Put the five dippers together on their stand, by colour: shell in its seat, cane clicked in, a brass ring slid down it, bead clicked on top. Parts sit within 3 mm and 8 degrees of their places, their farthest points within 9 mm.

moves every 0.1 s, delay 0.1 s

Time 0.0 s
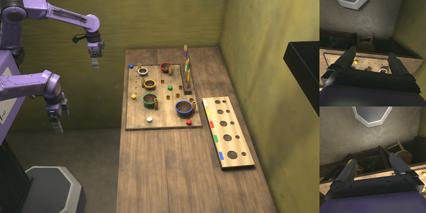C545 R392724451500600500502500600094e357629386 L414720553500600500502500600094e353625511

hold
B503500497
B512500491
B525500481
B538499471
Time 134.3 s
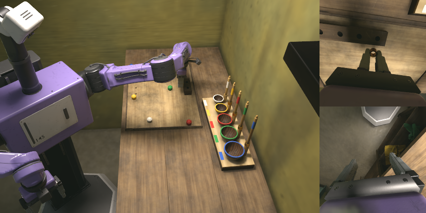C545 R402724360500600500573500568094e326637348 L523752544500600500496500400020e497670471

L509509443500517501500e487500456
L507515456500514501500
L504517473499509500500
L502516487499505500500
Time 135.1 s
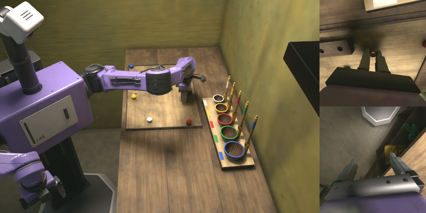C545 R402724360500600500573500568094e325637348 L526759524499600500475500403020e493671454

hold
hold
L500504501
L501508501
L501512501
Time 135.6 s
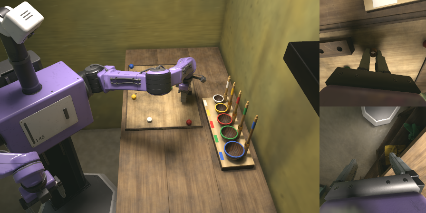C545 R402724360500600500573500568094e325637348 L526760524499600500475500403020e493671454

L500512500
L500509500e502507501
Le501506499
hold
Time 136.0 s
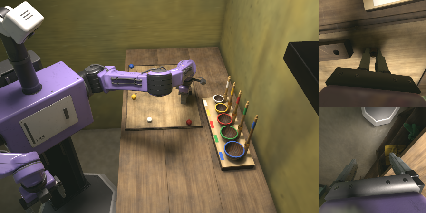C545 R402724360500600500573500568094e325637348 L526764524499600500475500403020e494673455

hold
hold
L499500500500500500520
hold
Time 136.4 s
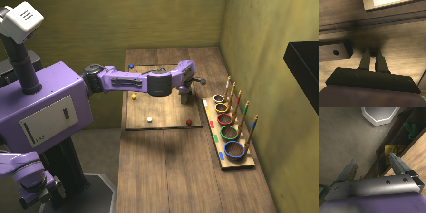C545 R402724360500600500573500568094e325637348 L526764524500600500475500403021e494674455

hold
hold
L500499500
L501494500500500499500
L501488500499501497500
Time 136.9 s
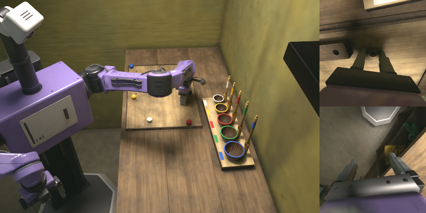C545 R402724360500600500573500568094e325637348 L526764524500600500475500403040e494674455

L502484500497503490500
L504483499495505482500
L505482498492507473500e495471513
L506480498489508468500e495466522
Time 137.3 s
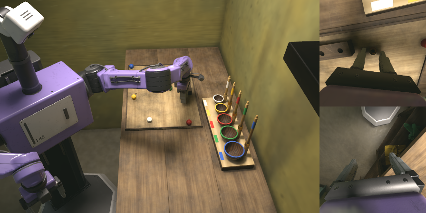C545 R402724360500600500573500568094e325637348 L527759524512599496471500404040e493669455

L505479499488509467500e496465532
L503481499488508469500e497469540
L502488499489507472500e499477543
L502496499490507476500
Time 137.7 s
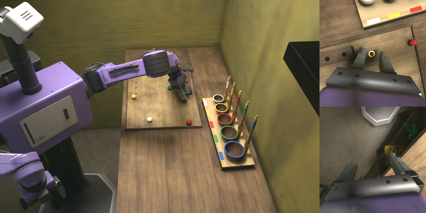C545 R402724360500600500573500568094e325637348 L529752523546587481462499408040e491658464

L503503498491506478500
L503506498491506480500
L502507498493504485500
L501506499495503490500
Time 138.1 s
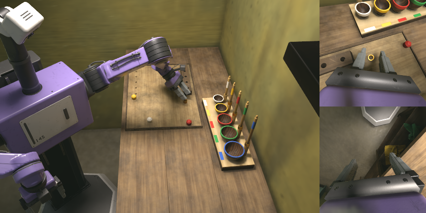C545 R402724360500600500573500568094e325637348 L529753523564570468455500411040e492654479

L500505499
L500503499498501498500
hold
hold
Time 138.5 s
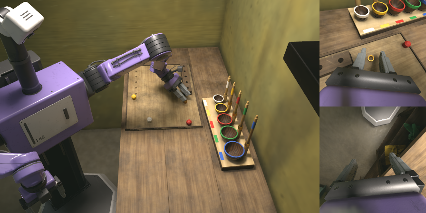C545 R402724360500600500573500568094e325637348 L530754522568565465454500411040e492655487

hold
L500506500
L500513500
L501518500e506513506
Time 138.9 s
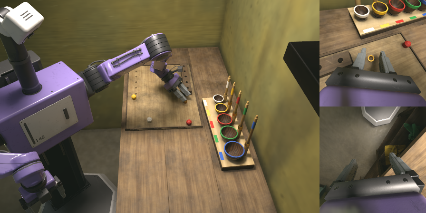C545 R402724360500600500573500568094e325637348 L530755523568564464453500411040e492655488

L501518500
L501513500
L500507500500500500460
hold
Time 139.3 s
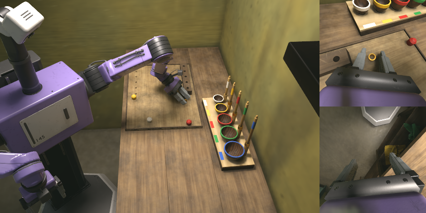C545 R402724360500600500573500568094e325637348 L530761523568564464453500411040e494659490

hold
hold
L500498500
L501492500
L504483500
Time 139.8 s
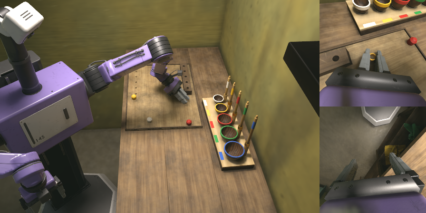C545 R402724360500600500573500568094e325637348 L530761523568564464454499411020e494660490

L514469499
L527456497501499499500e490478476
L540448496e489478470
L548445495500498500500e489480470
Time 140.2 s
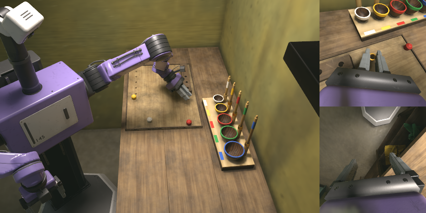C545 R402724360500600500573500568094e325637348 L534752522568564464454499411020e492655486

L553444495500498500500e489484474
L555444495e490486479
L556444495500498499500e492490484
L556444495500498499500e494493488
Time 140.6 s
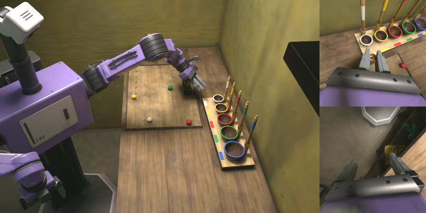C545 R402724360500600500573500568094e325637348 L550734521568565466455500411020e488649477

L555445495e497496493
L554448495500498500500e499500497
L547459495
L539472496
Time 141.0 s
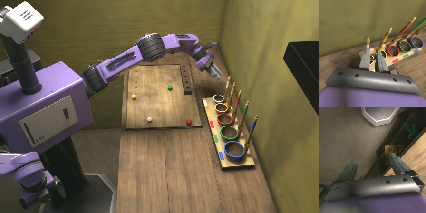C545 R402724360500600500573500568094e325637348 L569716519569565467457500410020e487647474

L526487498500499499500
L516498499
L507504500
L503504500
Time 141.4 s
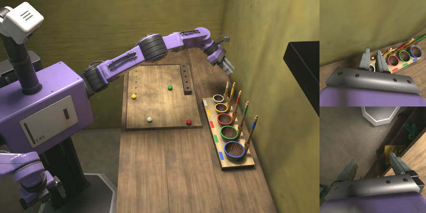C545 R402724360500600500573500568094e325637348 L580709518569565468458500409020e488649476

hold
L500501500
hold
hold
L500504500
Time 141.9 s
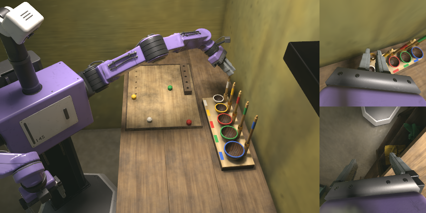C545 R402724360500600500573500568094e325637348 L581710518569564468458500409020e489650476

L500508500
L500517500
L500526500e507512500
L500537500e510517501
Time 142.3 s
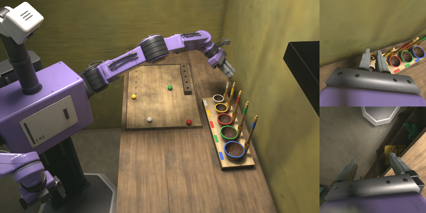C545 R402724360500600500573500568094e325637348 L581714518569564468458500409020e489650476

L500545499e512521502
L500550500
L499551500
L499546500
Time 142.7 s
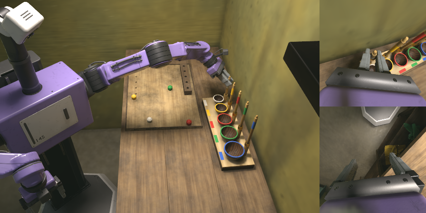C545 R402724360500600500573500568094e325637348 L581729518569564468458500409020e493657477

L499539500e508519506
L500528500e506516503
L499519500
L500509500
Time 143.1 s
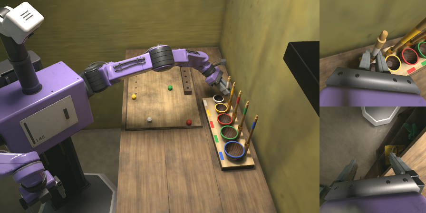C545 R402724360500600500573500568094e325637348 L581741518570564468458500409020e496663480

L499504500
hold
hold
hold
L500500500500500500520
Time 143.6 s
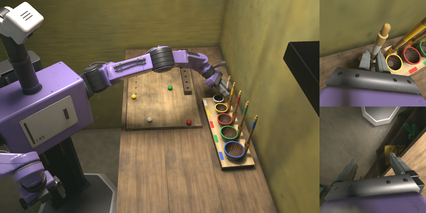C545 R402724360500600500573500568094e325637348 L581743518570564468458500409020e496664480

hold
hold
hold
L499499500
L494494503
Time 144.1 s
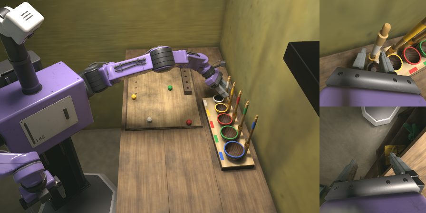C545 R402724360500600500573500568094e325637348 L581743518570564468458500409040e496664480

L486488507
L471482515501499501500
L456479524501497501500e490476498
L442482534501493502500e489476497
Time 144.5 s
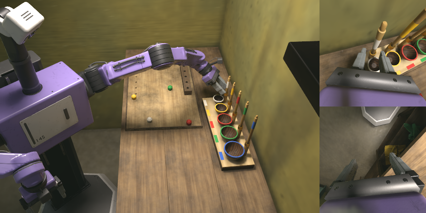C545 R402724360500600500573500568094e325637348 L575739521569565469459500409040e495661480

L434488541501488503500e489478499
L431495545501485504500e491483501
L430500547501483504506e493487504
L430504547501482505500e496492507
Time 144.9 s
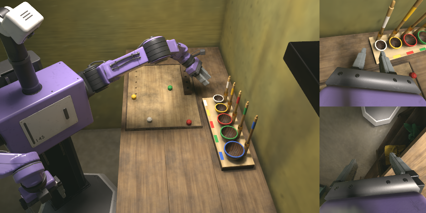C545 R402724360500600500573500568094e326637348 L554735534571567479471500404040e491653479

L429506548501481505500e498496511
L429507548500481505500e499499516
L428508548500481505500e500502520
L428508548500481505500e501505524
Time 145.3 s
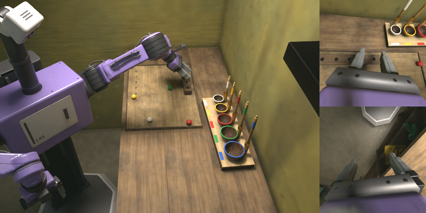C545 R402724360500600500573500568094e326637348 L530737550570571495492500400046e490651483

L428508548500481506500e501507527
L429508548500481506500e501509531
L428508548499481506500e500512535
L428508547499481505500e499515539
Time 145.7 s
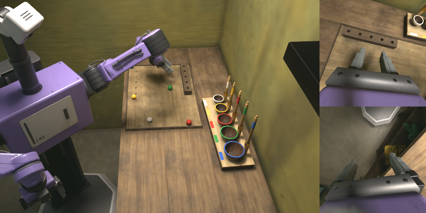C545 R402724360500600500573500568094e325637348 L507739566565575509514500401046e490653492

L428508547499481505500e497518541
L428508547499481505500e495520543
L428508547499481505500e493524544
L428510547499482505500e490529547
